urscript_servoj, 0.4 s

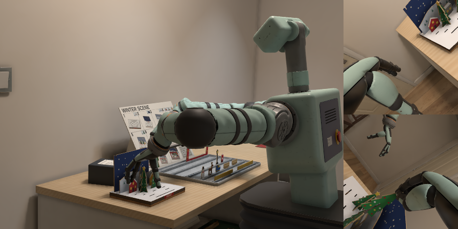R joints 75 46 -58 89 126 -46 -41, 551 14 173, 19 42 -89, -1 90 43, 0, tips 18 53 96, 19 63 106, 4 61 105. L joints 19 95 -17 140 74 -74 86, 403 310 124, -1 0 -100, -100 0 1, 81, tips 13 10 103, 18 -89 104, 3 -90 105. Torso joints 214. Base. Camera -370 1470 508, 51 -85 -13, -86 -51 4
servoj([1.3139, 0.7975, -1.0168, 1.5511, 2.2069, -0.8003, -0.7213]) # right
rq_move(255) # right
set_thumb([0.018, 0.053, 0.096]) # right
set_index([0.019, 0.063, 0.106]) # right
set_middle([0.004, 0.061, 0.105]) # right
servoj([0.3317, 1.6530, -0.2903, 2.4481, 1.2946, -1.2936, 1.5089]) # left
rq_move(0) # left
set_thumb([0.013, 0.010, 0.103]) # left
set_index([0.018, -0.089, 0.104]) # left
set_middle([0.003, -0.090, 0.105]) # left
set_torso([0.214])
set_base([0.000, 0.000, 0.0000])

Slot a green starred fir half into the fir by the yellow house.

servoj([1.2754, 0.7866, -1.0162, 1.5535, 2.1706, -0.7687, -0.7503]) # right
set_thumb([0.018, 0.053, 0.095]) # right
set_index([0.018, 0.061, 0.106]) # right
servoj([0.3326, 1.6523, -0.2908, 2.4479, 1.2948, -1.2945, 1.5090]) # left
